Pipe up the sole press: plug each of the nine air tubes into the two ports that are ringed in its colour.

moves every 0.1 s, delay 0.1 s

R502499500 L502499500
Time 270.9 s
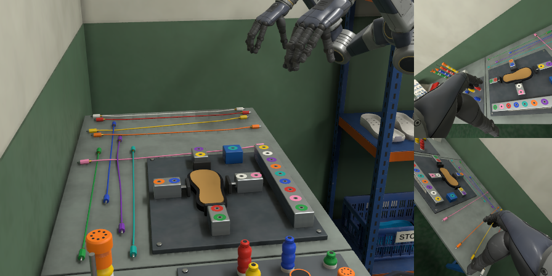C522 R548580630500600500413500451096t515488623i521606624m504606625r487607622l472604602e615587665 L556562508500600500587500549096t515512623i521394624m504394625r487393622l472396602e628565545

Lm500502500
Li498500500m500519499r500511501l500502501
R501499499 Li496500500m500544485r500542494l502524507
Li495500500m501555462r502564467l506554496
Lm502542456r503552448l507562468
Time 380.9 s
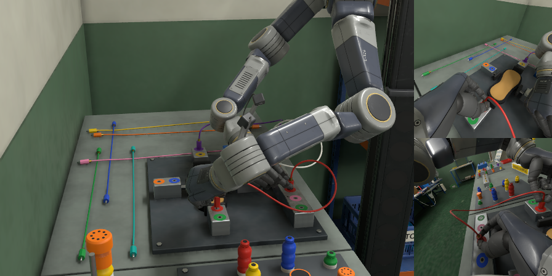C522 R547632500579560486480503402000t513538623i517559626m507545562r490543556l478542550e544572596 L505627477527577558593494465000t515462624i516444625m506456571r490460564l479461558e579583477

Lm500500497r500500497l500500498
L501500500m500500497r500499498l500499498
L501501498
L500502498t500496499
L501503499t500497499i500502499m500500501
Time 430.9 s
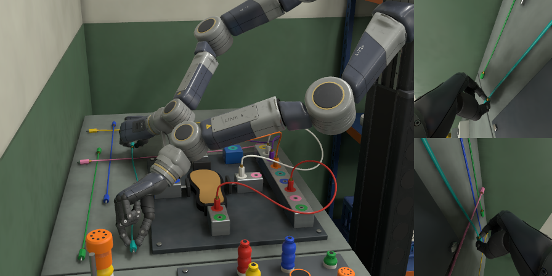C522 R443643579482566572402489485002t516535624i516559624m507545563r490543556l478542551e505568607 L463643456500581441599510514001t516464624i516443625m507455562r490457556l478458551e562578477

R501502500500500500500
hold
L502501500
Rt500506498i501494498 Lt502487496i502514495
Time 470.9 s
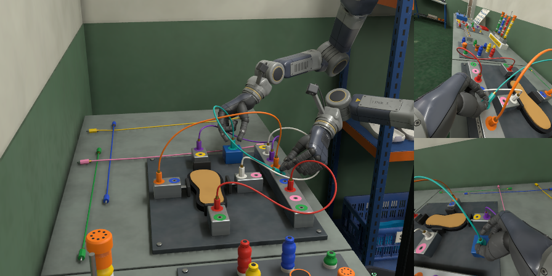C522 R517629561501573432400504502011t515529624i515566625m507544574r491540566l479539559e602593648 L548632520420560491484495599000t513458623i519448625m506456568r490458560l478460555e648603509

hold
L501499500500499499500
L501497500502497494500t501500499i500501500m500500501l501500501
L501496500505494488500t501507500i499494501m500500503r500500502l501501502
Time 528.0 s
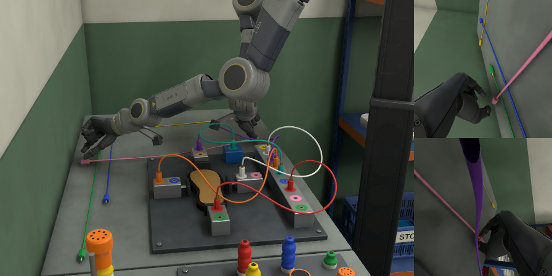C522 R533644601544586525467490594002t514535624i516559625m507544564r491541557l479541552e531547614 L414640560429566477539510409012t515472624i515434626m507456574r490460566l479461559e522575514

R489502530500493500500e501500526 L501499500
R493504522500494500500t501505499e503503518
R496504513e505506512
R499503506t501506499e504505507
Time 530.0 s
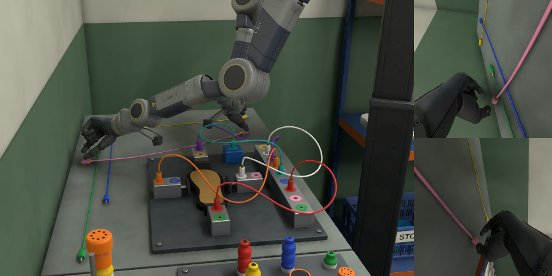C522 R527641616554576536455490589009t513530624i516563625m507544566r490542558l478541553e532548622 L414640560429567477539510409012t515472624i515434626m507456574r490460566l479461559e522575514

R501499500504500493500i499501500r500500503l501498503
Rr500500502
R501500500500500500500m500500502r500500502
Rm500500502r500500502l500501501
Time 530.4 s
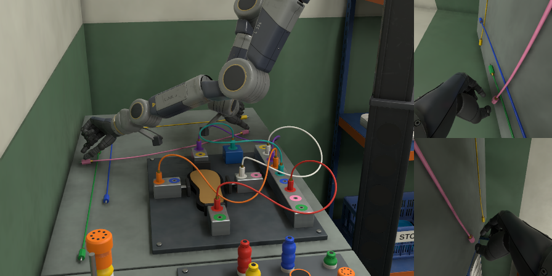C522 R527640616563567540455489588011t515529624i515565626m506543573r490541564l479538558e533550617 L414640560429567477539510409012t515472624i515434626m507456574r490460566l479461559e522575514

Rr500500502
Rt500501500i500498500l500501501 L501499501500501500500t500498500i500502499
R502504501500495500500t501506499i501494499m500501499 L503500502500504500500t501494499i501508498
R503509500500490500500t500501500i500499500m500501500 L505503500500507500500t500498500i500502500
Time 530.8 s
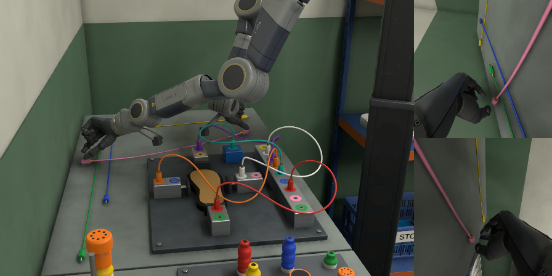C522 R527640616563567541454489588010t515529624i515565626m506543574r490541565l479539559e533550616 L414640560429567478538510408010t515471624i515436625m507456574r490460566l479461559e521575513

R504511500500492500500i500499500 L505505499500509500500t501493498i501508498m500500499r500500499
R503510501t500499500i500501500m500500501 L505506499500509500500t500502501i500498501m499500500r501500500
R501510501 L504508499
R501509501 L502510500i499495501m500500501r500500501
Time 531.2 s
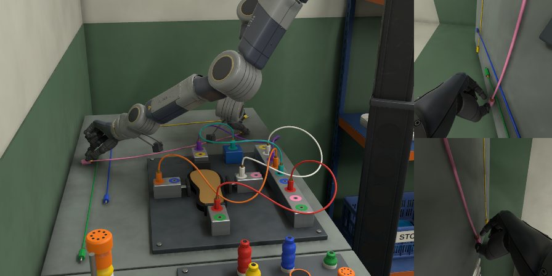C522 R528645616559566546446489584008t515531624i515563625m506544574r490541566l479539559e535553614 L416643560426566486527510404004t516467624i516440625m506456574r490460566l479461559e516571507

R501505501 L502510502
R502503501 L502508501
Rt504499501 L502506500t501500500
R502502501t505498501
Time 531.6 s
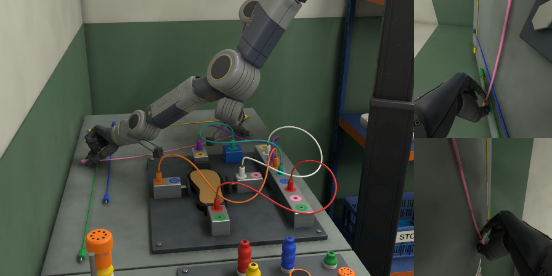C522 R527646616559566546446489584006t511532624i516563625m506544574r490541566l479539559e536554613 L416646560426566487526510404008t511469624i515437625m506456574r490460566l479461559e515571510

Rt506498501 Lt505500500
Lt506500500
Rt505502501i500497500 L501502500t505496500i500503500
Rt504503501i500496500 Li501504501
Rt504504500 Lt504496501
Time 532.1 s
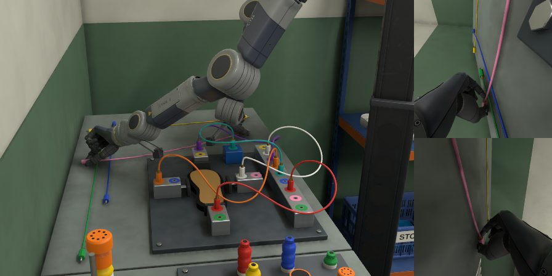C522 R527646616559566546446490584006t511532624i516562625m506544574r490541566l479539559e537555612 L416646560426566486527510404007t511469624i515437625m506456574r490460566l479461559e515571511

Rt504506500i500496500 Lt504496501i501506500
Rt504506500i500499500 Lt504495500i501508499
Rt504504499i500497499 Li501509499
Rt505510497i502491497m500500498r500500498l500500499 Lt504494499i501508498r500500499
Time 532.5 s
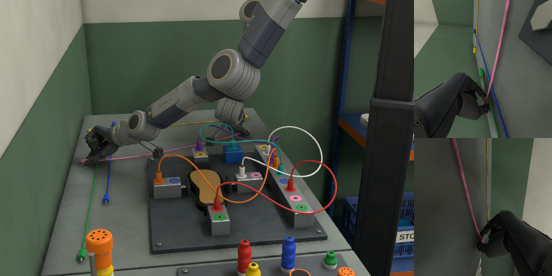C522 R527646616559566546446489584002t511534625i515560626m506544574r490541566l479539559e537555612 L416646561426566487526511404003t511466625i515441627m506456574r490460566l479461559e515571511

Rt505515494i503484494m500500497r500500497l501500497 Lt504487496i502513495m500500497r500500497l500500498
Rt505516494i503483493 Lt505481493i503518492
Ri503483494m500500497r500500497 L502503499500500499500i503519492m500500497r500500497l501500497
Rm500500497r500500497l501501498 Lt505482494i504520492m500500497r500500497
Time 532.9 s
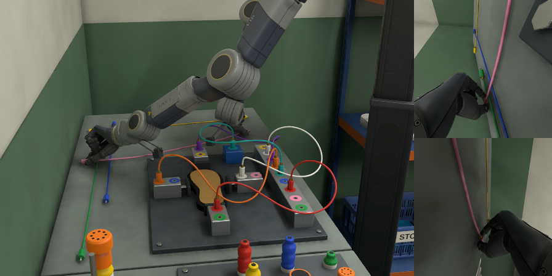C522 R527646616559566547446489584001t512536624i516559625m506544572r490541563l479539557e537555612 L416646561426566487526511404001t512465624i516442626m506456572r490460564l479461558e515571511

R502501500m500500497l501500498 L502502498m500500497r500500497l501499498
R502500500m500500497r500500497l500500498 L502501499m500500497r500500497l500500498
R501499500t504515495m500500497l500500498 L504501499
R501496500e496494502 L504499499m500500497r500500497l500500498
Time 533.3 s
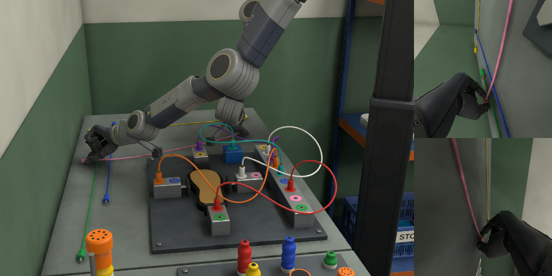C522 R527646616559566547446489583001t513536624i516559625m506544568r490540560l479539554e536554613 L415646561426566488526511404000t513464624i518442626m506456568r490460560l479460555e515571510

R500491500m500500497r500501498l500501498e494490504 L504494499
R499486499t503511497i501488496m500500497r500501498 L504487500
R499481499t502506499i500493498 L504480501t504488497i499515495m500500497r500499498l500499498
R499479499m500501498r499501499l500501499 L505478501t504492498i498510497
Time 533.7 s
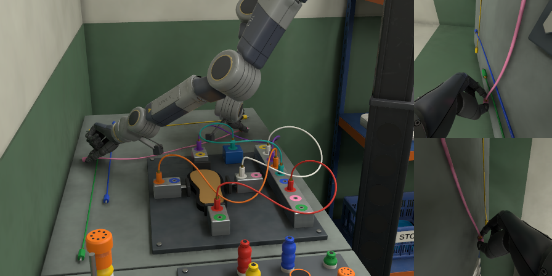C522 R527643616559566546446490584001t512536624i516559625m506544565r490541558l479540552e534551614 L416643560427567487526511404000t512464624i519442626m507456566r490460558l479460553e516570507

R499486499t502508498 L505485501m500499498
Lt503490497r499498499l500499500
hold
hold
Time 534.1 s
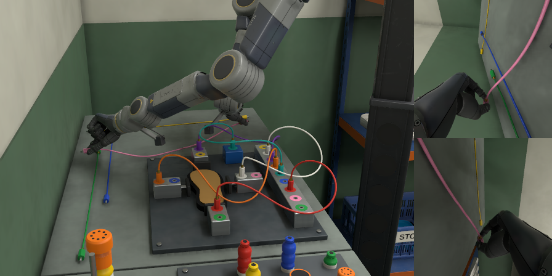C522 R526637615559567546446489584003t513534624i516559625m506545563r490542557l478541551e532548617 L417637561427567487527510404002t514466625i516442626m507455563r490459557l478459551e517569501

hold
hold
R502477500t501509497i501492497r500501500 L501476500t501489497i501511496
R501455500i501491497r500501499e485470522 L501454500
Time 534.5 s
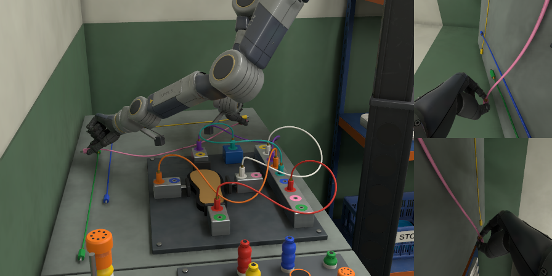C522 R526636615559566546446490584003t513535624i516559625m506545563r490542557l478541551e532548617 L417637561427567487527510404002t514466625i516442626m507455563r490457556l478458552e517569502

R499447499t501510497i502490497e484464520 L504446499t501488496i502512496l500500499
R500447497500500500500t502512496i502489496e487465517 L507447498t502485495i503514495
R498448493498498502500t502514496i502487495e487459510 L512448495501500497500t502483494i503516494m500500499
R496452489496496505500t502516495i502485494e488453502 L519452492501499493500t502482494i503518493e489463468
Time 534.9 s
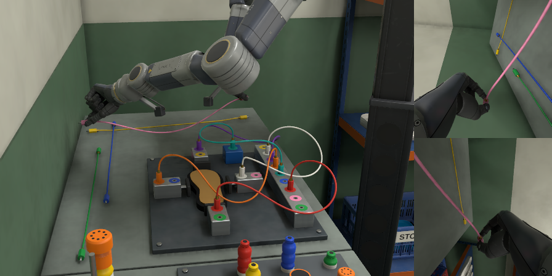C522 R525613614558568546445490583002t512535624i516558625m506545563r490543556l478541551e525534625 L419613560427567487527511404002t513465624i517442626m507455563r490457556l478458551e513560488

R495460486494494509500t503518494i503483494e491454498 L524460489502498489500t502480493i502520492e490459470
R494470483491492511500t503520493i503482493e495464500 L528469488503498486500t503479492i502522491
R494478483490491511500t503514496i502488496m500500499l500501500e498474504 L529477487504498485500i503522491
R493483484489491511500t503509498i501493498 L528483488504498484500t505479492
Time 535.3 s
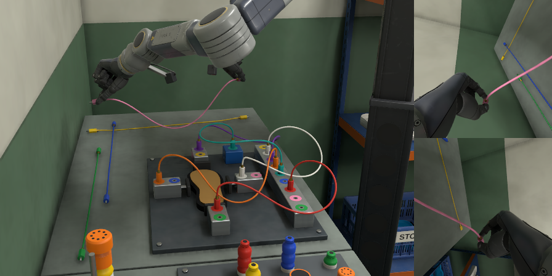C522 R522598607542580543438491578001t510535624i516558625m506545563r490543556l478541551e521515626 L430598555440579489530510405000t511464624i523444626m507455562r490457556l478458551e510542474

R493487484489491511500t504509498 L527487488504498484500t509481493
R493490483489491511500i501492497 L527488488504497484500t513484495i496519491
R494492483488490511500 L527490488504497485500
R494493483488490510500 L527491487505498485500t515483494
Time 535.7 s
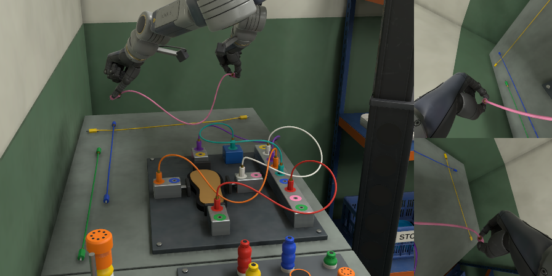C522 R518593599523592533429493570002t512535624i516558625m507545562r490543556l478542551e521508628 L443593549461592492536508407000t506462623i519444626m507455562r490457556l478458551e509525466

R493493484488491510500e501487507 L528492487505498485500t516482494i502517493r500499499
R493495484487491509500e502491509 L528494487505498485500t512479493
R493496484487490509500e503500514 L528496487505498484500t506480493i503516494
R493497485486490509500e504503516 L529496487505498484500t501477492i503518493
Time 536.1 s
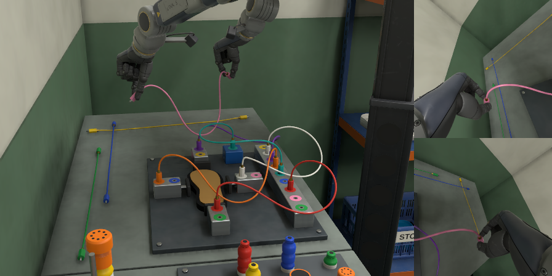C522 R514591590506598516420495560002t512535624i516558625m507545562r490543556l478542551e522504631 L456591543482598499540506409002t519466625i516443626m507455562r490457556l478458551e513513461

R492496484486491508500e503497515 L528495488505498485500t499477491i504520492
R493497484486491508500 L528497488506497485500
R493499485486490507500 L529498487506497485500t498484495i501515494
R493500485485490507500 L529499486506498485500t504490497i493512495
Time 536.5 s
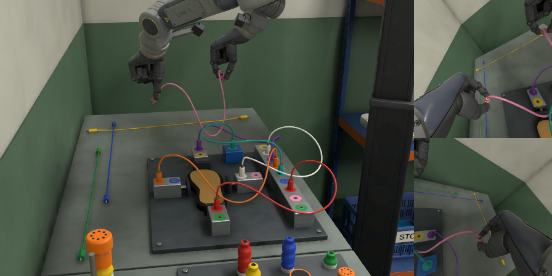C522 R509590582493600495413496549002t512535624i516558625m507545562r490543556l478542551e523504637 L469590538505600507545504411000t512462624i526444626m507455562r490457556l478458551e523515455

R492499485485491506500 L528499487506498485500t509492498i494513495e521509492
R492500485485491506500t502511497i501491497 L528500487506498485500t511488496e520507493
R492500485485490505500t502513496i502489496 L528501486506498485500t506488497i501511497e521509494
R492501485484490505500t502515495i502487495e512521527 L528501486506498486500t501488496e521508495
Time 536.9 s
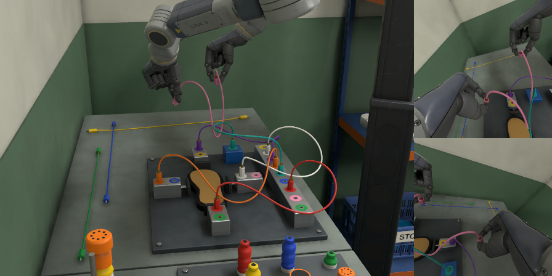C522 R505590574487595472407498536002t512535624i516558625m507545562r490543556l478542551e525506645 L482590532526595517549503413002t517466625i517442626m507455562r490457556l478458551e533519452

R491501485484491504500t503516494i502485494e514526528 L528501486507498486500i501511496e521508496
R491502485484491504500t504518494i503484494e516528526 L529502487507498485500t499489497e520509497
R491503485484491504500t505520493i504482493 L529504486507498485500e519509498
R491505484484491503500i503482493 L529507486506498486500e518509499
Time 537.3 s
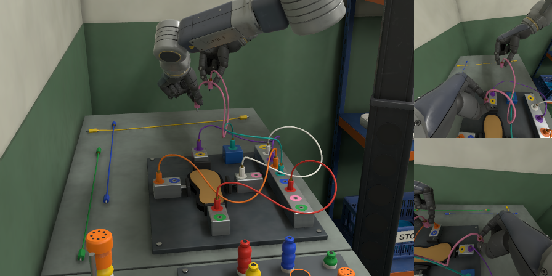C522 R501590566488585448403500522001t511535624i516558625m507545562r490543556l478542551e531515656 L494590527545585529552502415002t516466625i516442626m507455562r490457556l478458551e544523450

R491512484487492502500t505519493e517537513 L528515486505498489500e518511500
R492518486491494501500e516541507 L526522488504499492500e516513502
R496512492495497501500 L517515494t500488496
R499504498 L506505499501500499500
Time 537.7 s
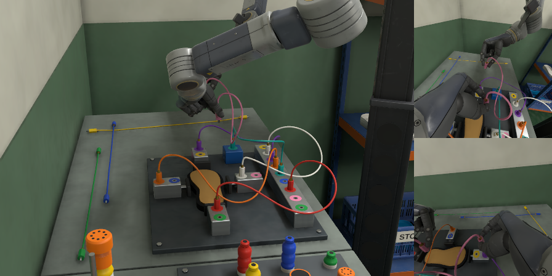C522 R497595559493575434401501511001t510536624i516558625m507545562r490543556l478542551e538531662 L506597522556575536554500416002t515466625i516442626m507455562r490457556l478458551e553529450

Rt507516495i503485494
Rt507510497i502490497
Rt506508498i501492498 L501499500499500500500
Lt501489497 B497500504
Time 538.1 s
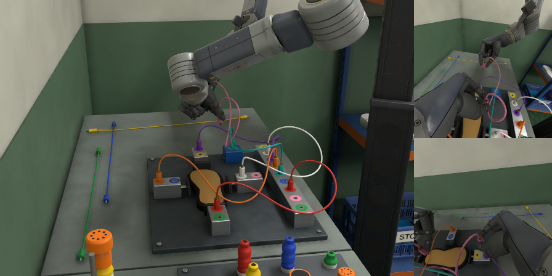C522 R497596559492574434401500512002t512535624i517558625m507545562r490543556l478542551e538532662 L506598522556574537554501416002t514466625i516442626m507455562r490457556l478458551e553529450

B488501516
Rt502509498 B475503533
B463504549
B456504558
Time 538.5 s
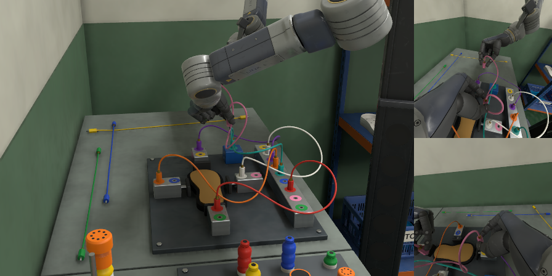C522 R503596550497574433400501505002t513535624i516559626m507545562r490543556l478542551e538532656 L515598513554574540560499420002t513466625i516442626m507455562r490457556l478458551e564529446

B454504560
B458503556
B466503545
B479502529
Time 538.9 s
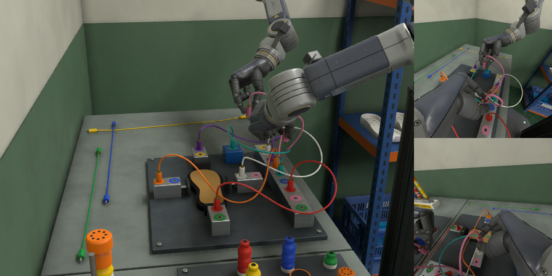C522 R527595524508575434401500487002t513535625i516559626m507545562r490543556l478542551e540532637 L545597490545575549573501432002t513466625i516442626m507455562r490457556l478458551e603529434

Rt501509497i502491497 B492500511
hold
Lt501488496
hold
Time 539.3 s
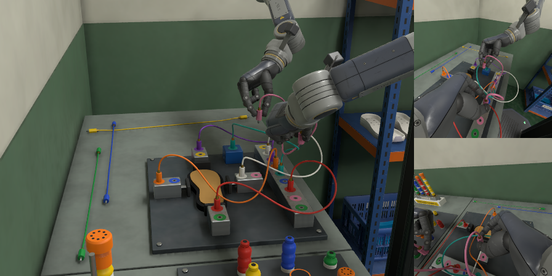C522 R530596521511574434401500484002t512535624i517558626m507545562r490543556l478542551e541532632 L549597488544575550575500434002t513466625i516442626m507455562r490457556l478458551e614529432

L504499499
R506498499500500500500
hold
hold
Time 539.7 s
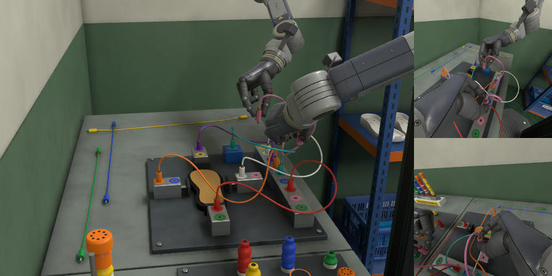C522 R530596521511574434401501484002t512535624i517558626m507545562r490543556l478542551e541532631 L550597488544575550575500434002t512465624i516442626m507455562r490457556l478458551e614529432

hold
hold
hold
hold
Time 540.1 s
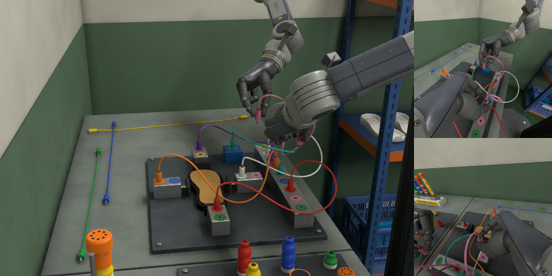C522 R530596521511574434401501484002t512535624i517558626m507545562r490543556l478542551e541531632 L549598488544575550575500434002t512465624i516442626m507455562r490457556l478458551e614529432

hold
hold
hold
R499522503500500499500 L501519502498500500500
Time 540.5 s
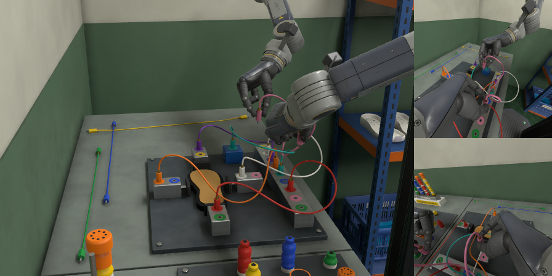C522 R530596521511574434401501484002t512535624i517558626m507545562r490543556l478542551e541531631 L549597488544575550575500434002t512465624i516442626m507455562r490457556l478458551e614529432

R498543504500501497500e512530500 L502539502496500500500
R499550504t502510497i501491496e515534498 L502548502496500500500
R500547503t502512496i501489495e521538499 L501548501t501487496i502513495
R502542502500500500500t503514496i502487495e525540500 L502544500t502485495i503515494
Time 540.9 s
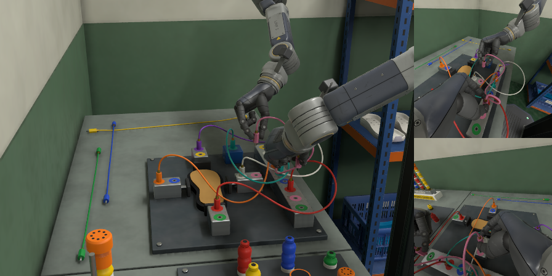C522 R529613522513574434401504485002t512535624i517558625m507545562r490543556l478542551e545542631 L549614488544576547575497434002t512465624i516442626m507455562r490457556l478458551e611536434

R502536501t504516495i502485495e522532498 L502537501t503483495i503517494
R501524501t504514496i502487496 L501522501t503485495i502515495
R501513500t503508498i500492498 Lt504483494i501516494
R501506495i501492497 Lt504485496i501514495
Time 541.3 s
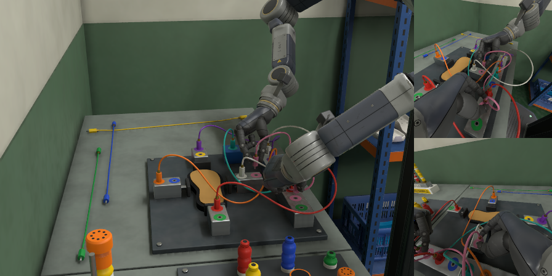C522 R529627522513574434401504485001t512535624i517558625m507545562r490543556l478542551e554556631 L550627488544576547575497434001t510465624i517443626m507455562r490457556l478458551e608545437

R503501489 Lt504489497i501511496
R503499491i501491497 L501499501499500500500
hold
hold
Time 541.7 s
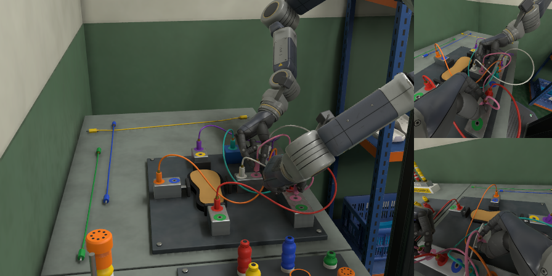C522 R530628518513574434401504485002t512535624i516559625m507545562r490543556l478542551e555558627 L550627488544577546575497434002t511466624i516442626m507455562r490457556l478458551e608545437

L502499501
hold
hold
L501500500
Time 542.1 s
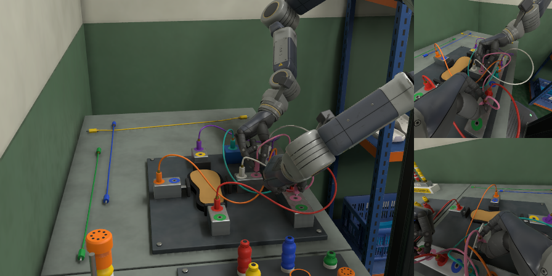C522 R530628519513574434401504485002t512535624i516559625m507545562r490543556l478542551e555558627 L550627488544577546575496434002t511466624i516442626m507455562r490457556l478458551e608545437

hold
hold
hold
R500500501 L500500502497500500500
L499500502495500499500
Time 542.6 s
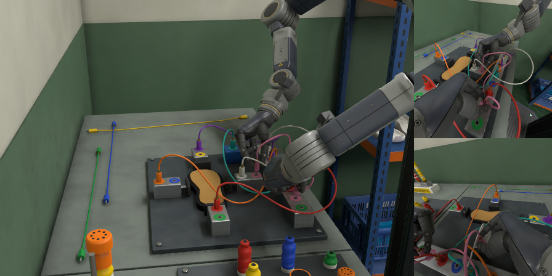C522 R530628519513574434401504485002t512535624i516559625m507545562r490543556l478542551e555558627 L550628488544577546575496434002t511466624i516442626m507455562r490457556l478458551e608545437

R501501501 L499500502
R501501501 L500501501
R501502501 L501501501499500500500
R501502501 L502501501t505488497i502510497
